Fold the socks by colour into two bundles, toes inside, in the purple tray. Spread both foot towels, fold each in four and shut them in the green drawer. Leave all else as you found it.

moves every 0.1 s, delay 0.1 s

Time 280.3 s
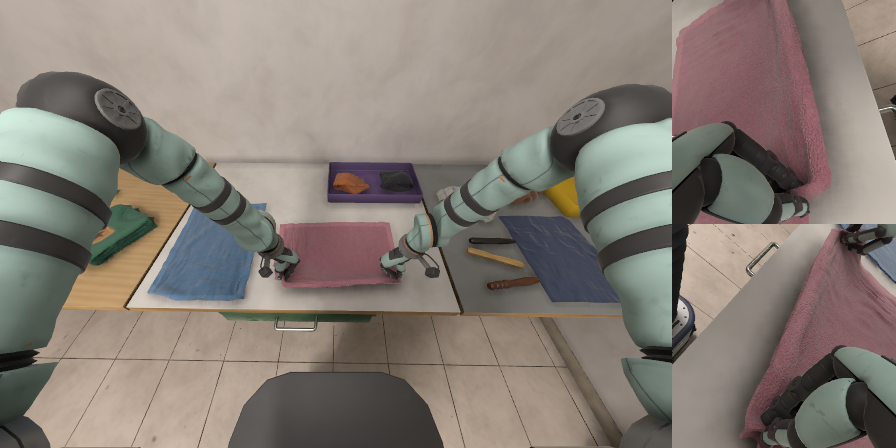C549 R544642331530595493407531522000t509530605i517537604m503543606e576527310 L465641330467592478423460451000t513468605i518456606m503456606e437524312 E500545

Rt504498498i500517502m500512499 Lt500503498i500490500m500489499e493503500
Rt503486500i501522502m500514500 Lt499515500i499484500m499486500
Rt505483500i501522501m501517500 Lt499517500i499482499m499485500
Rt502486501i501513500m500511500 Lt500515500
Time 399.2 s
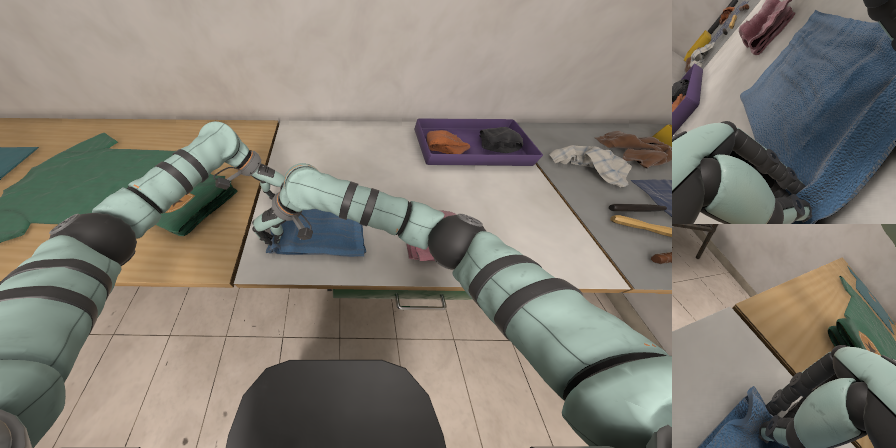C555 R463617327498600500400498498002t512531605i518546606m500546605e554578301 L462617362498600500400498497002t513472605i518458605m503458605e410571298 E500545

R503486498500500502500 L503485498500500502500i497528483
R503488498500500502500 L503488499500500502500
R503490499500500502500 L503490499t506457474m501515491
R502493499 L502494499500500501500
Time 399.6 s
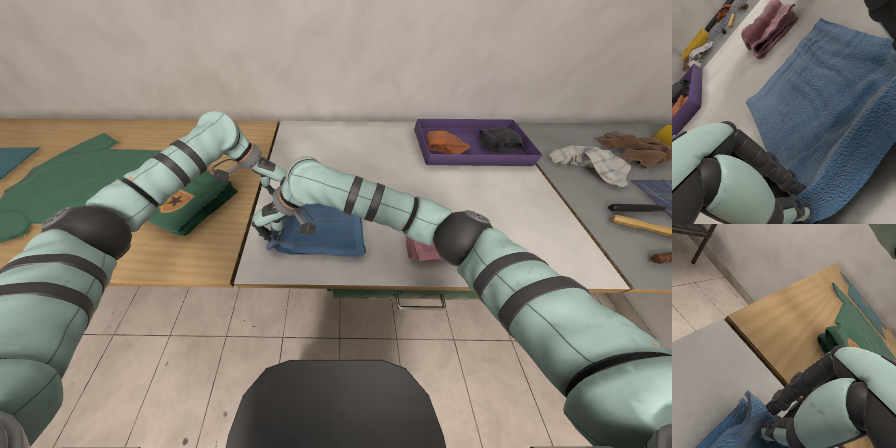C554 R464613328495600500400495498002t512532605i518546606m500546605e556577302 L463613362495600500400495497002t513472605i518458605m504458605e410568299 E500545

L501497499
hold
hold
R505495499500500501500 L505495499500500501500
R510490499500500503500 L510490499500500503500
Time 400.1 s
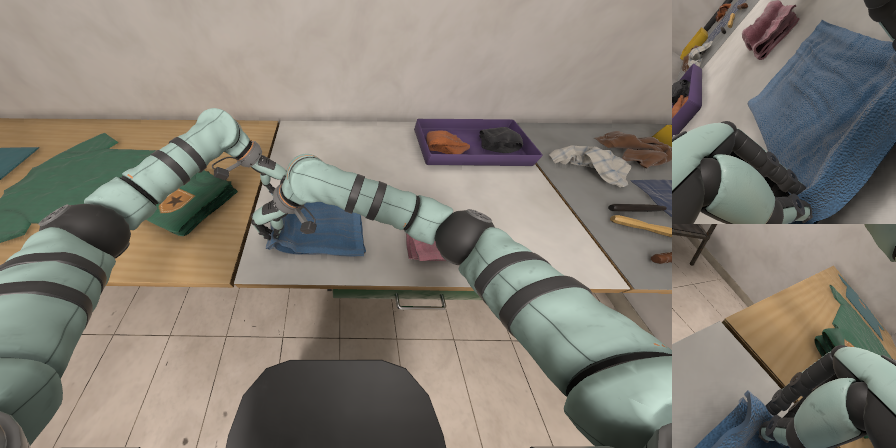C554 R464612328495600500400495498002t512532605i518546606m500546605e557577302 L463612362495600500400494497002t513472605i518458605m504458605e411567299 E500545

R514488498500500504500 L513487499500500504500
R515488498499500504500i497469482 L515487499501501504500
R515489498499500504500 L515488499500501504500m501515491
R515489499500500504500 L515489499500500504500
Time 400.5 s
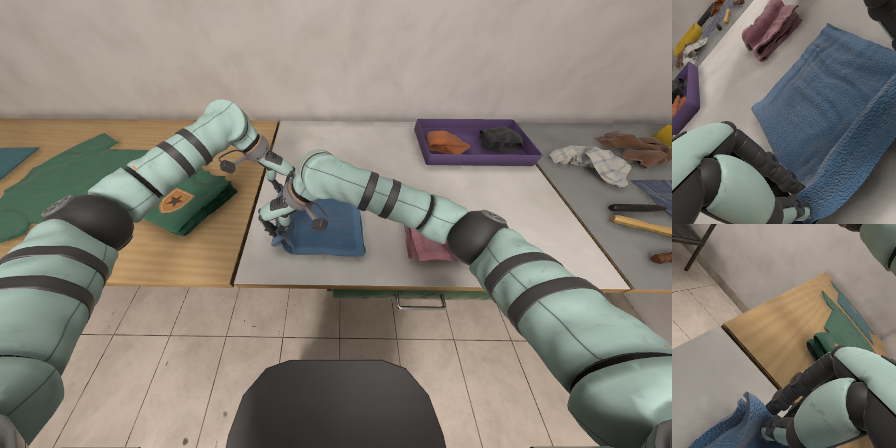C554 R469607327489599500401489498002t512532605i518546606m500546605e564578302 L468607362489599500401489498001t513472605i518458605m504458605e414564302 E500545

R515492499500499504500t507542473 L515491499500500504500t506456473
R515494499500499505500 L515494499500500504500
R516494499500500505500 L516494499500500504500
R517495499499500505500 L516494499500500504500
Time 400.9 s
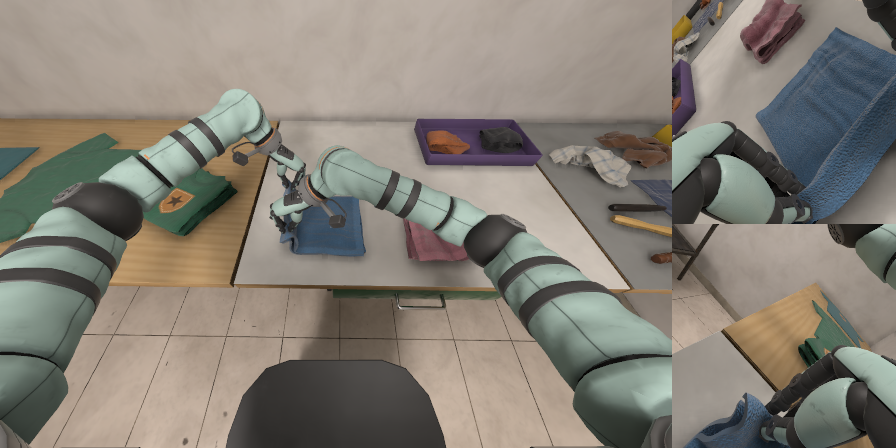C554 R475604328482598500402482498001t512532605i518546607m500546605e572580300 L475604362483599500402483498001t513472605i518459605m503458605e419561305 E500545

R516495499499500505500 L516495499500500504500
R516497498500500505500m504486492 L516496499500500504500
R517497499500500505500 L517497498500500504500
R518498499500500506500 L518497498501500504500
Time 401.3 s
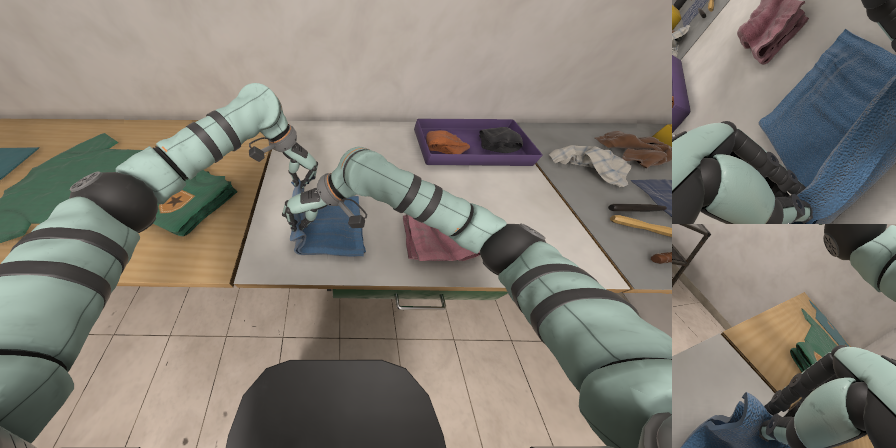C554 R482603327474597500403474498001t512532605i518546607m501547605e580583297 L482603362477597499403477498001t513472605i518459605m503459605e426559307 E500545

R519500499500500506500e515514486 L519499499501500505500
R520503498499500506500 L519502499500500505500m501515491
R520505498499500507500 L520504498500500505500
R520506499500500508500m502484491 L520506498500500506500
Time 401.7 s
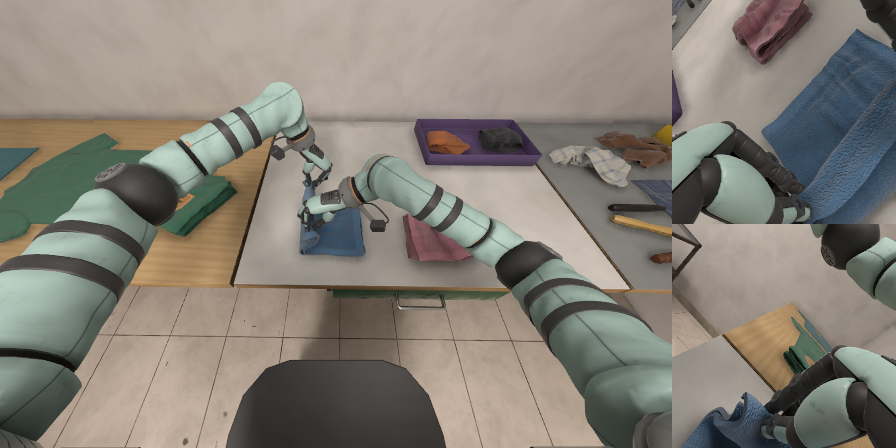C554 R490604327465594499406465499001t513533605i518547607m502547606e587589290 L490604362470595499405470498001t513473605i518459605m504459605e435557309 E500545

R519507499500499507500 L519506499500500506500
R518508498500500506500 L517507498500500505500m501515491
R516509498500500505500 L515507498500500504500
R514508498500500504500 L514508498501500504500
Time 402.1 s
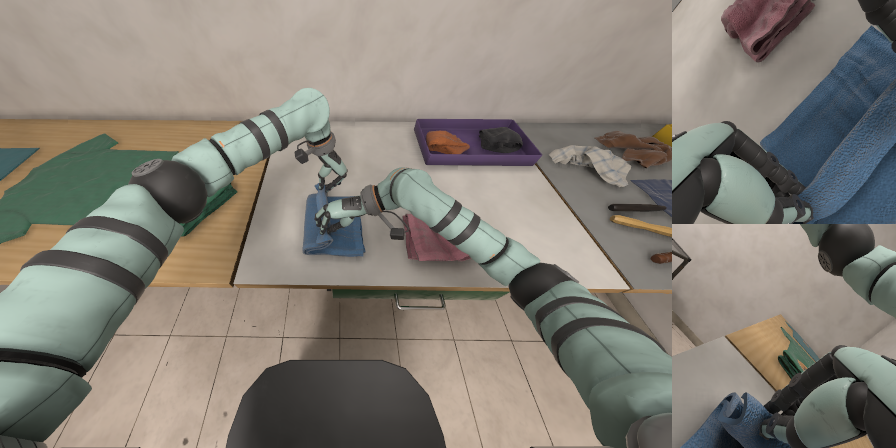C554 R498608327456590500410456498001t513533605i518547607m503548606e592594282 L498608361462593499407462498001t513473605i518459605m504459605e446557309 E500545

R512508499500500503500 L512508498501500503500
R511509499500500503500 L511508498500500503500
R510508498 L510508498500500503500
R509506498499500502500 L508506498
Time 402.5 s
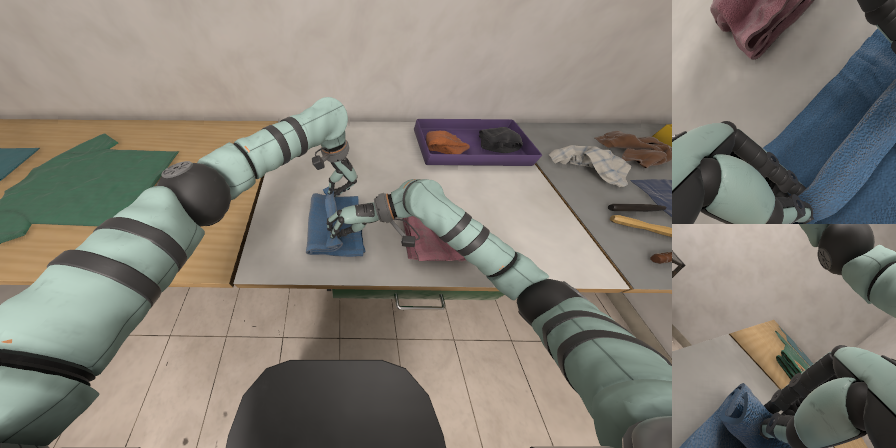C554 R504612327451587500413451499001t513533605i518547607m503548606e595597278 L503612361457590499410457498001t513473605i518459605m503460605e455558308 E500545

R504503498 L504502498501500501500i497527483
R500500498
hold
Lt506454472
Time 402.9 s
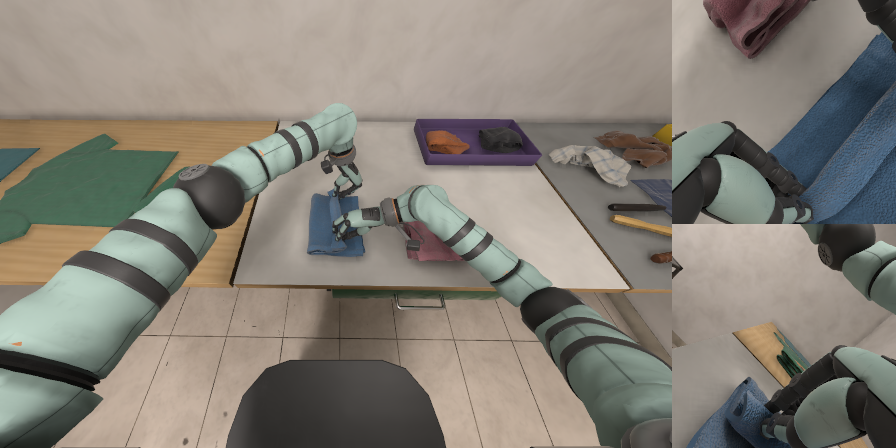C554 R506614327450587499413450499001t513533605i518547607m503548606e595598276 L505613361456590499410456498001t513473605i518460605m503460605e456558308 E500545

Rt506540474m502484491 Lt506455474
R500499499t504528484i498478489m501491494 L499499499t504465483i498516491m501506495
Rt501503497i499501499m501505498 Lt501490496i500495500m500490500
R500499499t500484500i500516499m501514499 L500499498500500499500t500509499i500479500m500479501
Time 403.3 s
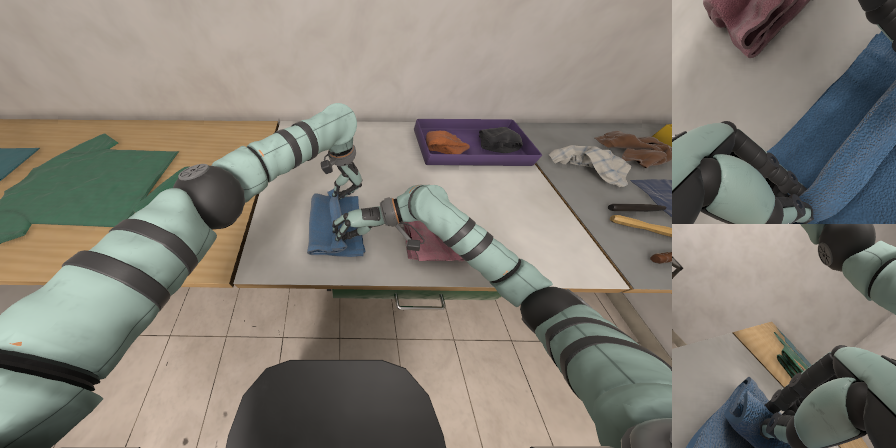C554 R506614327450587499413450499002t512534604i518548607m502548606e595598276 L505614361456590499410456498002t513473606i518459605m504459605e457558308 E500545

R500499499501499499500t500480500i500516498m502515499 Lt499514499i500479500m499482500
R500499499t501479500i500516497m501513500 L500499498t499517499i499480498m499482499
R500499499500500499500t500490500i500507499m501506500 L501499498500500499500t500509500i500491500m499492500
R501500499t500498500i500501500m500501500 Lt500502500i500498500m500497500
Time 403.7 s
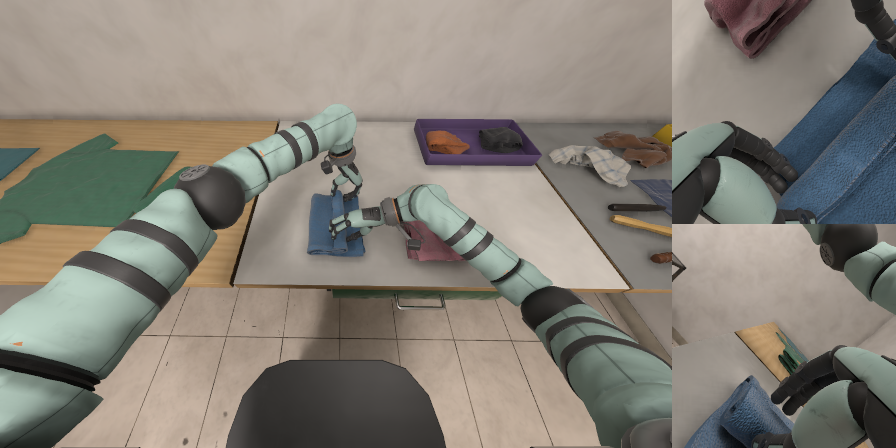C554 R506614327451587499413451498036t513515604i518564605m504564605e595598277 L506614361457590499410457498035t512485604i518436605m504437605e457558308 E500545

R500499499500500499500 L500499498
R500499499 L500499498500500499500
R500499499500500499500 L501499498m500501500
R500499499 L500499498500500499500
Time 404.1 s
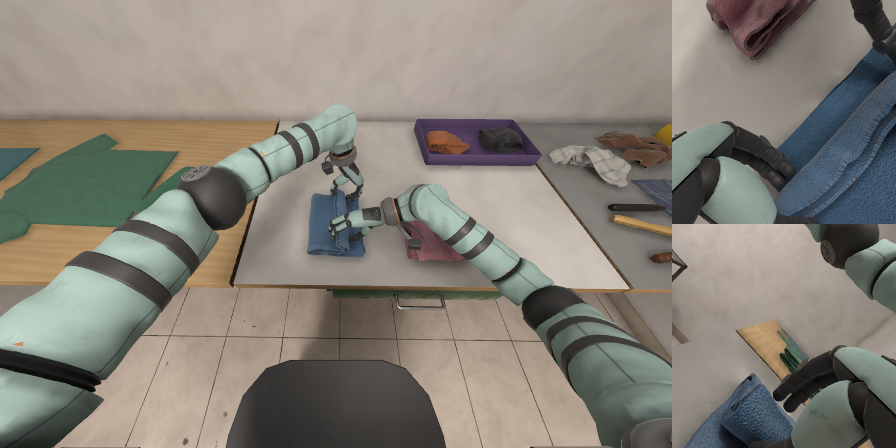C554 R507614327452588499412452498036t513515604i518564605m504564605e596597277 L506614361458591499409458498036t513485604i518436605m504436605e457559308 E500545

R500499499500500499500 L500499498
R500500499
R500499499 L500498498
hold
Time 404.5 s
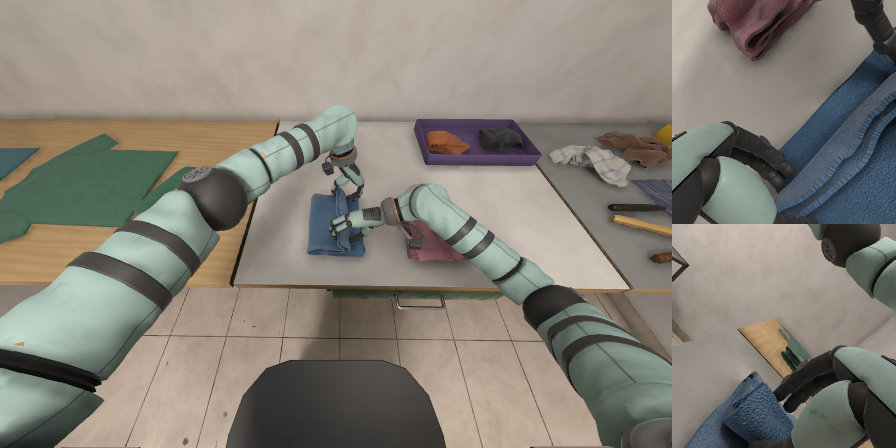C554 R507615327453588499412453498036t513515604i518564605m504564605e596597277 L507615361459591499409459498036t513485604i518436605m503437605e458559308 E500545

hold
hold
hold
hold
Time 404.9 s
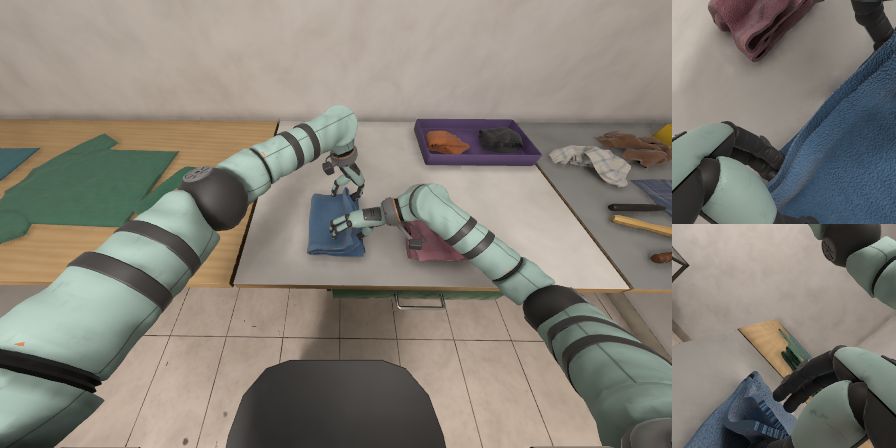C554 R507614327453588499412453498036t513515604i518564605m504564605e596597277 L507614361459591499409459498036t513485604i518436605m503437605e458559308 E500545

R499499499 L498498497
L497498497
L498499497500500499500
hold
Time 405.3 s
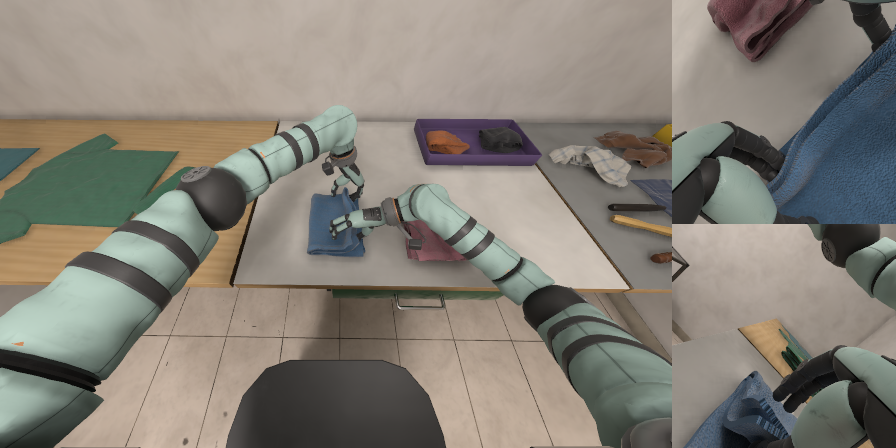C554 R507615327453588499412453498036t513515604i518564605m504564605e596597277 L507614361459591499409459498036t513485604i518436605m503437605e456559308 E500545

hold
hold
R503498499500500498500 L503497498500500499500
R507498499500500497500 L507497498501500497500
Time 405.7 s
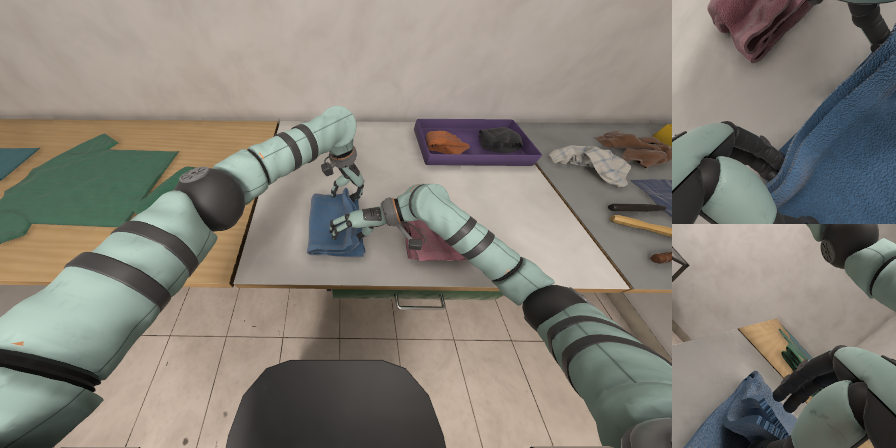C554 R508615327454589499411454498036t513515604i518564605m504564605e596597277 L507614361460592499408460498036t513485604i518436605m503437605e457559308 E500545

R510498499501500496500 L510497498501500496500
R511497499501500496500 L512498498500500496500
R512497500500500496500 L513498497500500496500
R513497500500500495500 L513497497500500495500
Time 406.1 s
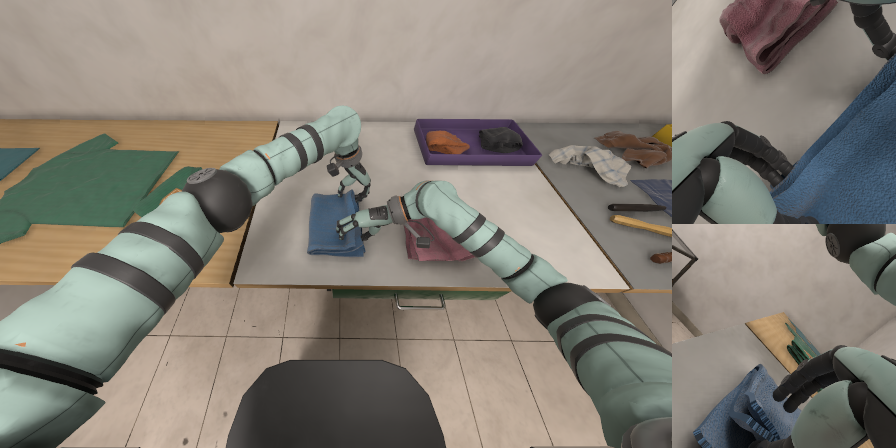C554 R513614327459591499409459498036t513515604i518564605m504564605e600594277 L513614361465594499406465498036t513485604i518436605m503437605e460559307 E500545

R513497499500500494500 L512497497500500495500
R513497499500500495500 L510497497501500495500
R513497500500500495500 L508496497501500494500
R513496499500500494500 L505496496500500494500
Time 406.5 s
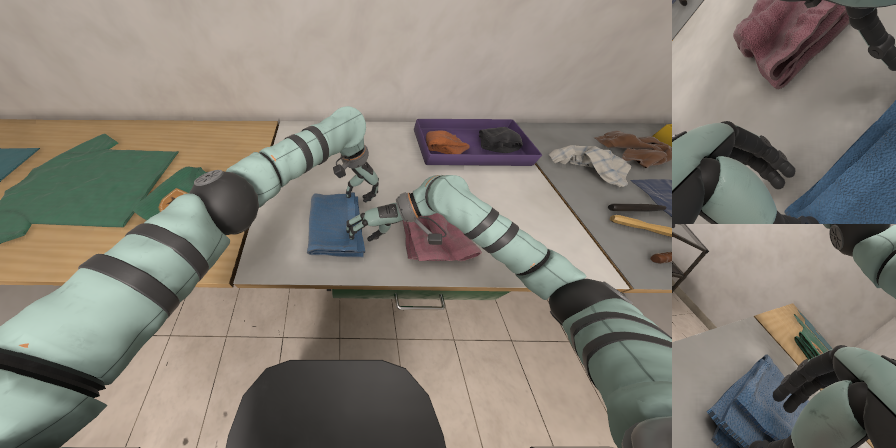C554 R519614327466594499406466498036t513515604i518564605m504564605e604590277 L519613360473596500404473498036t513485604i518436605m503437605e461560307 E500545

R513493496500502494500 L503493494500499494500e489500503
R512489493500504494500 L502488492501498494500
R512484489500505494500 L500483490501497493500
R512480486500506493500 L499480488500496493500
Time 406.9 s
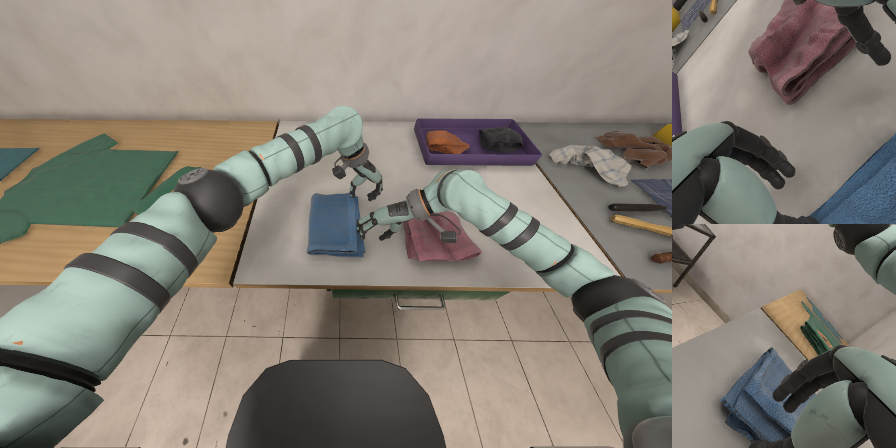C554 R526610325475597501403475503036t513515604i518564605m504564605e610584276 L520609357482598500402482495036t513485604i518436605m503437605e452560308 E500545

R511480486500507494500 L499481488500495494500
R510483488500506495500 L500483490500496495500
R505490493499503497500 L499490494500498497500
R501496498499501499500 L499496498
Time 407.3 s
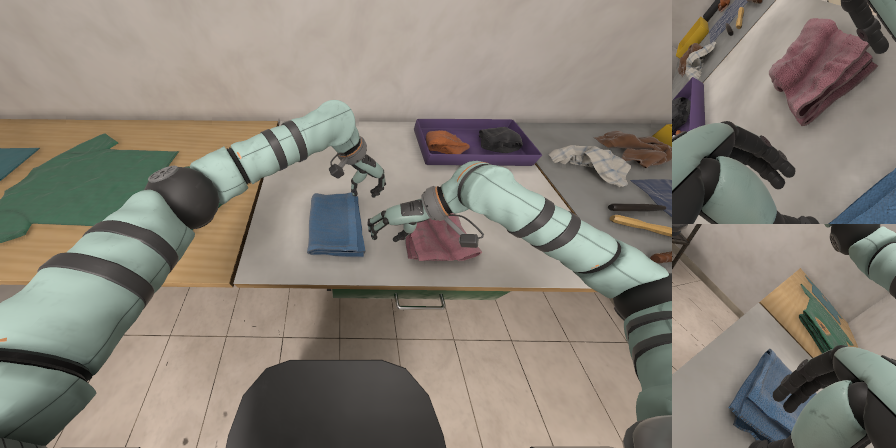C554 R530603320482598503402482511036t513515604i518564605m504564605e616577274 L521603354489599500401489489036t513485604i518436605m503437605e445559309 E500545

hold
hold
hold
hold
B496498500
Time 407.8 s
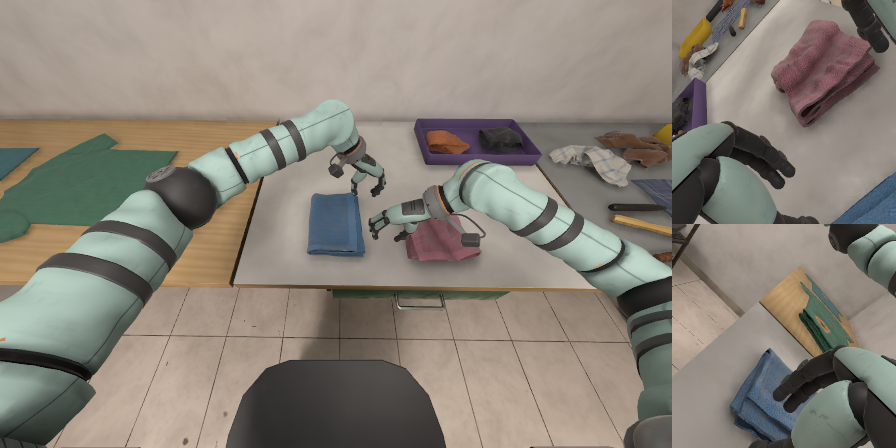C554 R530603320483598502402482512036t513515604i518564605m504564605e616577274 L521603354489599499401489489036t513485604i518436605m503437605e445559309 E500545

B486492500
R500498497 B472485499
B461480499
L503494492501500500500 B457478499
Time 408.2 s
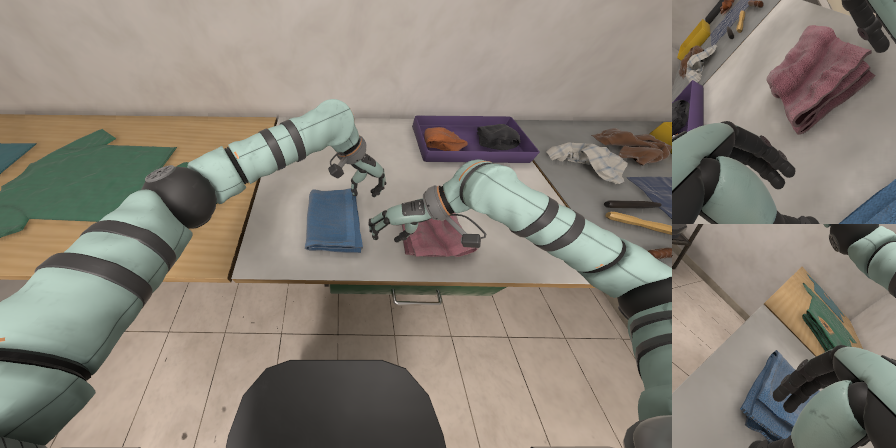C555 R531603319483599501402483512036t513515604i518564605m504564605e619576268 L521603352489599499401489489036t513485604i518436605m503437605e447559304 E500545

B461480499
L498501502 B470485499
B484492499
hold
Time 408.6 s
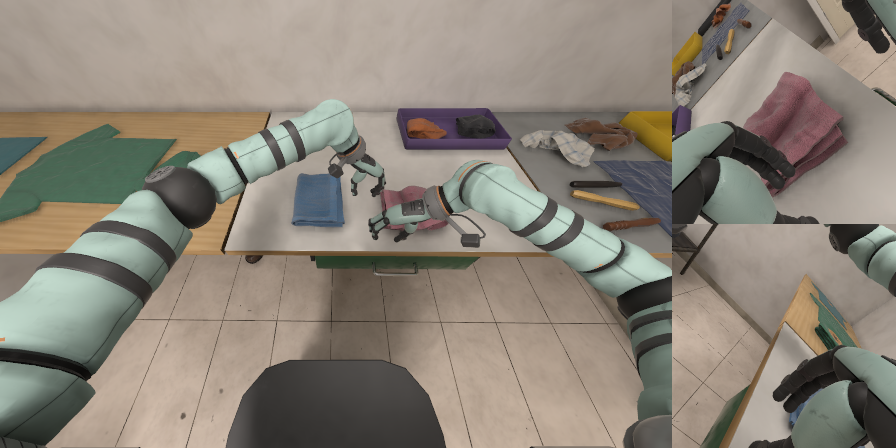C554 R530603322482598503402482512036t513515604i518564605m504564605e615577277 L520603355489599500401489489036t513485604i518436605m503437605e444560312 E500545

hold
hold
hold
hold
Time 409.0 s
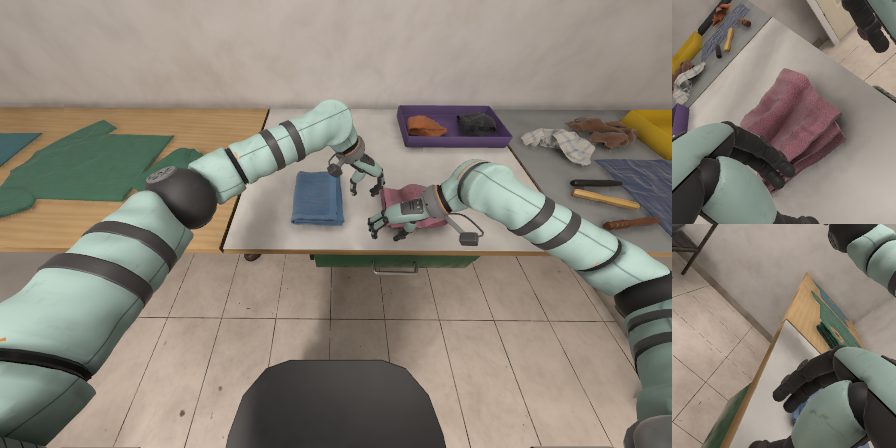C555 R530603320483598502402483512036t513515604i518564605m504564605e617576273 L521604353490599499401490489036t513485604i518436605m503437605e445559308 E500545

hold
hold
hold
hold
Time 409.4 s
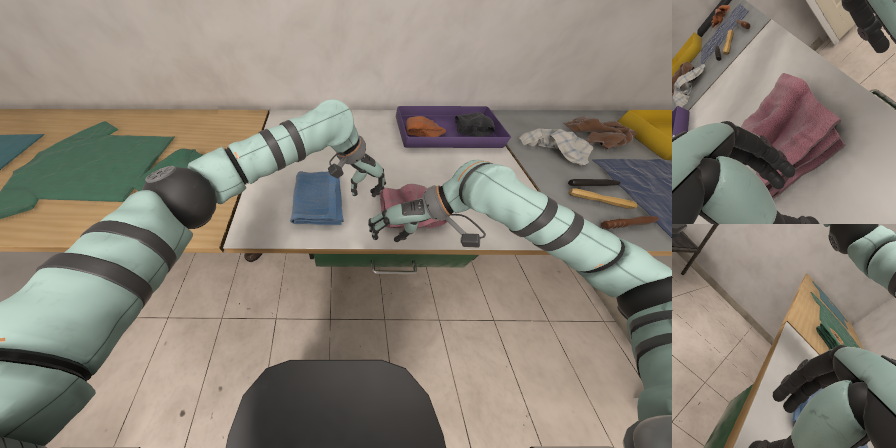C554 R530603321483598502402482512036t513515604i518564605m504564605e616577274 L521603354489599499401489489036t513485604i518436605m503437605e445560309 E500545

hold
Rt505503501i500504500m500501501
Rt526515498i501521499m500512503
Rt542533487i503539491m500532501
